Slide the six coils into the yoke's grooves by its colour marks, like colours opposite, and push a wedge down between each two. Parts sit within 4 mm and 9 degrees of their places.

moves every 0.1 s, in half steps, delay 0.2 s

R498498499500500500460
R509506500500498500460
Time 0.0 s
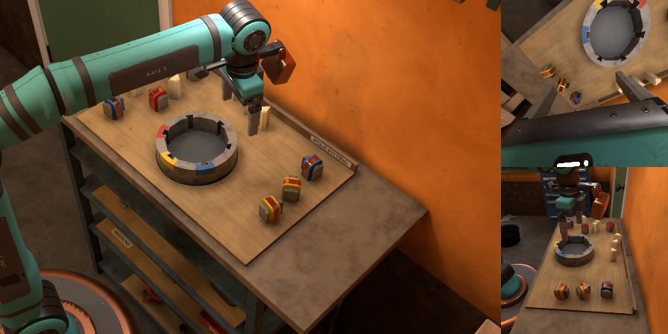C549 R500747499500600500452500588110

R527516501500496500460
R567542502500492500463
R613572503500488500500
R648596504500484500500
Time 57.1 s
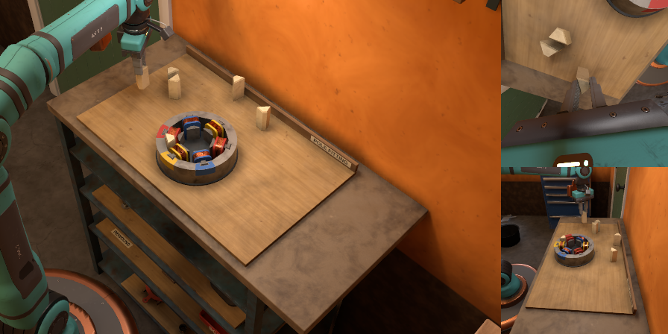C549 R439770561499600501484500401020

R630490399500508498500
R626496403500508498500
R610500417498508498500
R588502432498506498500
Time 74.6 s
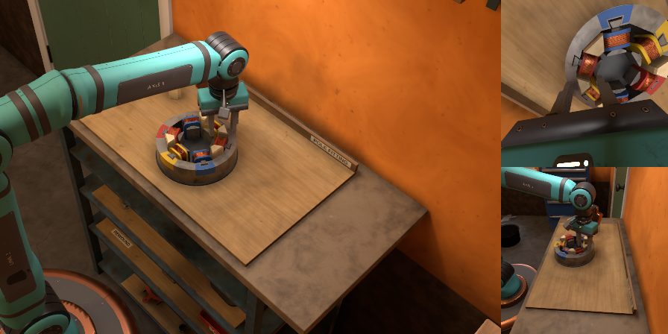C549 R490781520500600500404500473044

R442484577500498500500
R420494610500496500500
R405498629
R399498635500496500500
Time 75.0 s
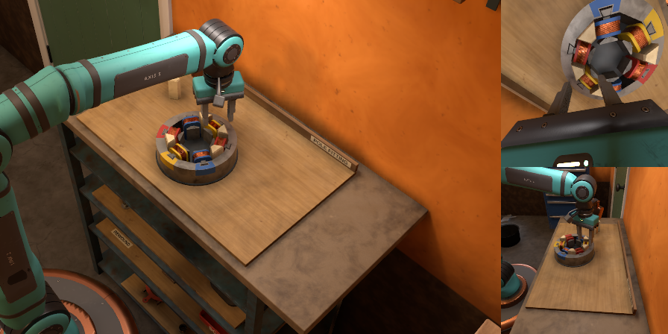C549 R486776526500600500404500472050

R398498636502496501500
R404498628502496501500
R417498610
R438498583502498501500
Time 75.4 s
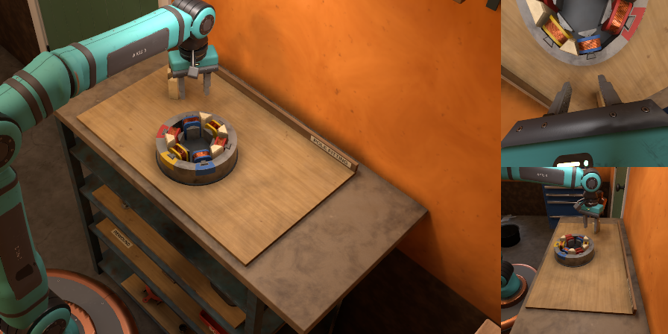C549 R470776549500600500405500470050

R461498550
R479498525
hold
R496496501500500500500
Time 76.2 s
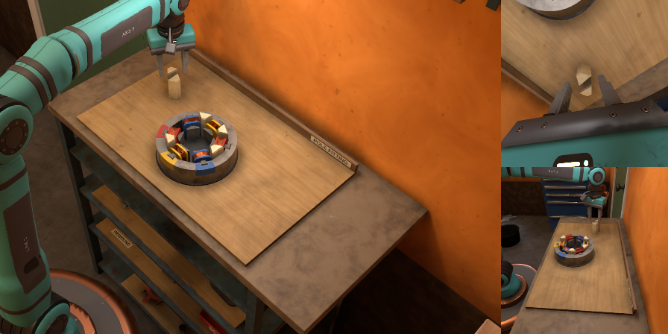C549 R457776566500600500405500469050

hold
hold
R501498496
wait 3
R499510497
R499522497
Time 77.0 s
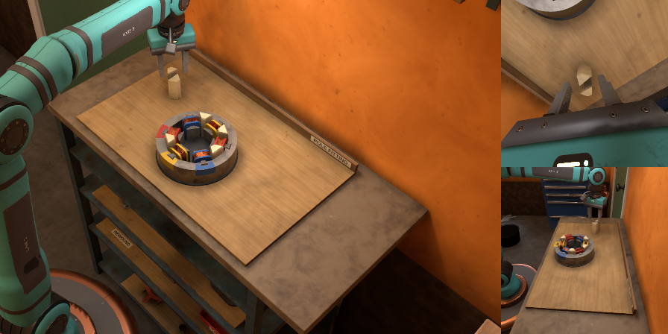C549 R457776566500600500405500469050

R499530497
R499528497
R499520497
R499512497
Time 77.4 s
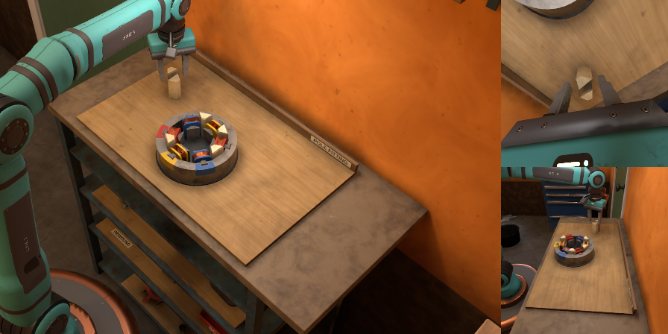C549 R457780566500600500405500469050

R499506497
R499500497500500500460
R499498497500500500460
R499496497500500500462
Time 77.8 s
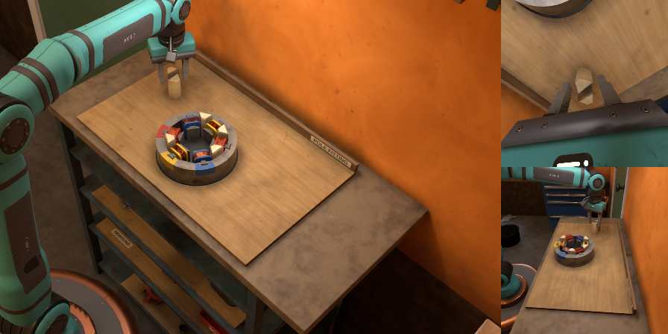C549 R457783566500600500405500469048

hold
hold
R501486498
R501472498
R499440497
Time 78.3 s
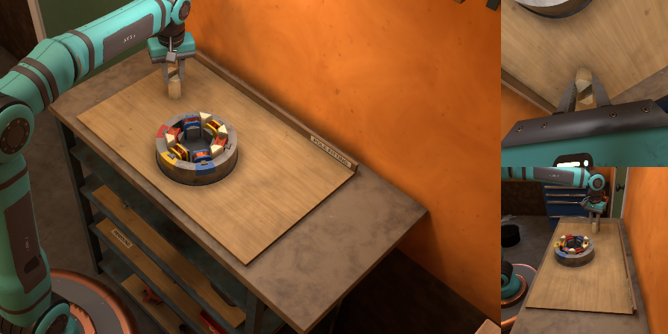C549 R457783566500600500405500469030

R499414496
R499400496
R500408494500502500500
R501436477
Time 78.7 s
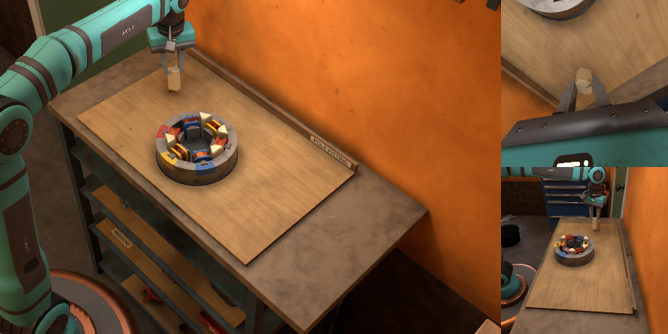C549 R457773566500600500405500469030

R504464455500504500500
R511484413
R515492379500504500500
R518496355
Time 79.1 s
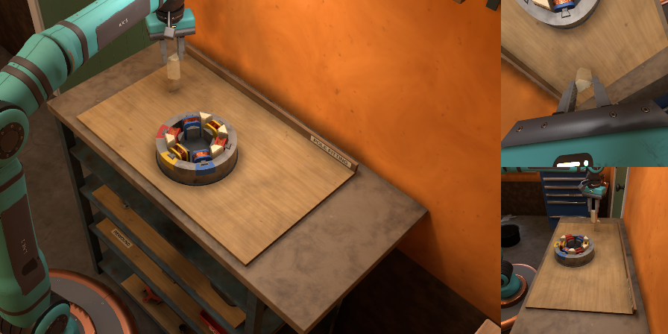C549 R458762562500600500405500470030

R518498353500504500500
R515504373
R512508397
R509514434
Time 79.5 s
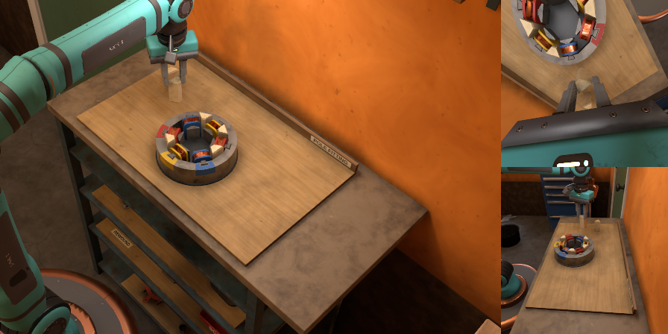C549 R461762538500600501404500472030

R505514462
R501512482
hold
hold
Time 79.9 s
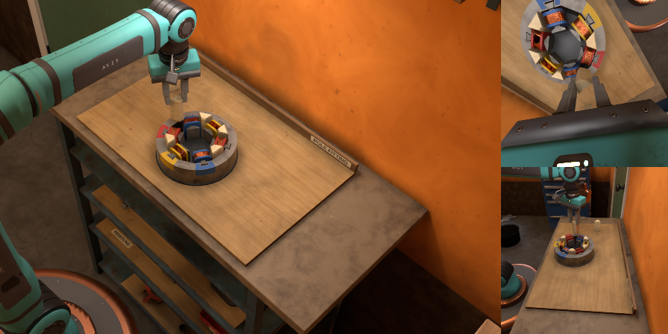C549 R462765527500600500404500472030

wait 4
R498498499
hold
hold
R498502499500502500500
R498508499501502502500
R498516499
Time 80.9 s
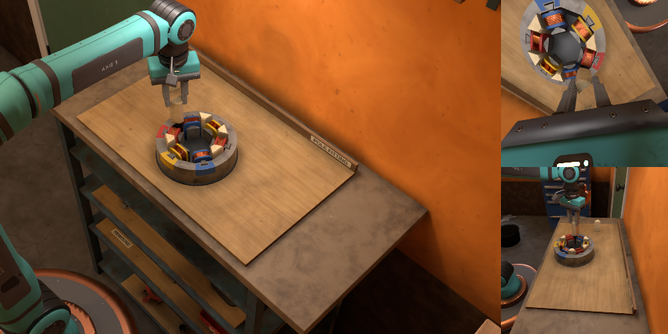C549 R462765527500600500404500472030

R499526498
R499542498
R501554498
R501562498
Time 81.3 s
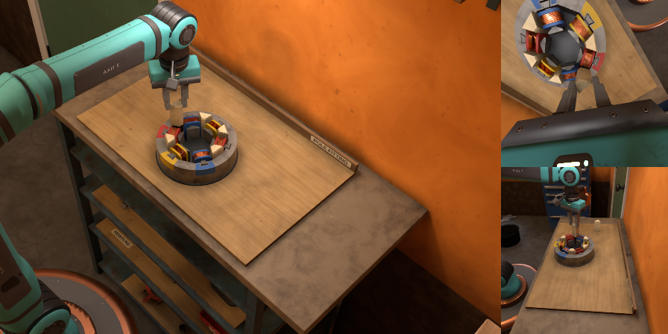C549 R462769527499600500404499473030

R501558498
R499546498
R498530499
hold
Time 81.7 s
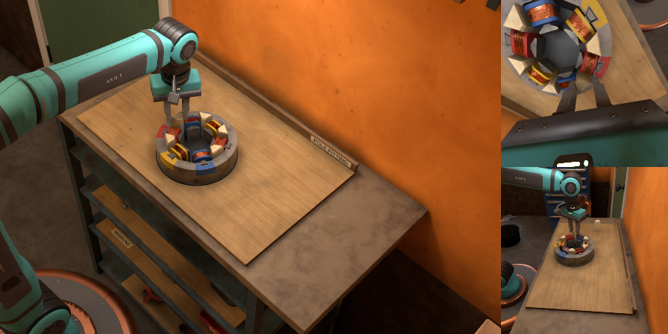C549 R462779527499600500404499473030

R500504500
hold
hold
R499498498501500498516
hold
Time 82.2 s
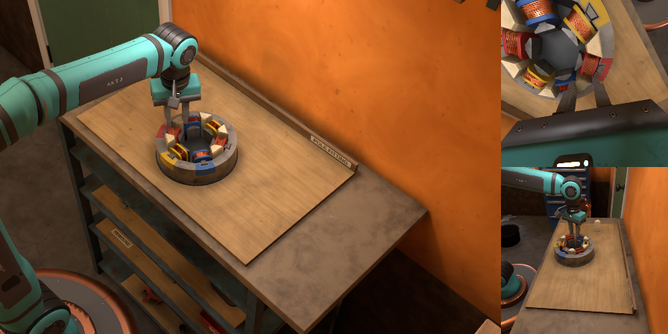C549 R462782527499600500404499473030

hold
hold
R500490500
R498476499
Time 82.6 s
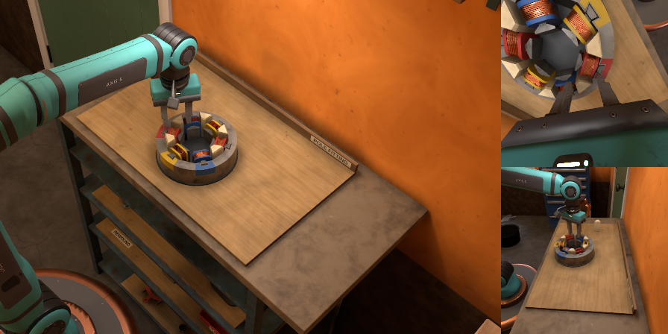C549 R462782527499600500404499473046

R498468499
R498466501500502500500
R496474522500504500505
R492484558500506500500
